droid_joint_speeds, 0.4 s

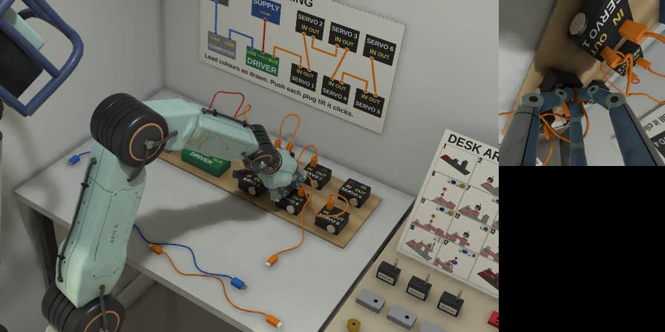R joints 13 3 111 30 16 -42, 565 -102 67, 62 -5 -78, 78 9 62, 16, tips 0 -22 145, 11 -5 143, -12 -6 143. Torso joints 56. Base. Camera -564 -673 1152, 66 40 -64, 56 -83 5

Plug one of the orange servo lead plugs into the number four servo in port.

[0.00, -0.04, -0.02, -0.09, 0.05, 0.09, 0.79, 0.000, 0.007, 0.003, 0.113, 0.061, 0.074, -0.109, 0.063, 0.072, 0.000, 0.000, 0.000, 0.000]
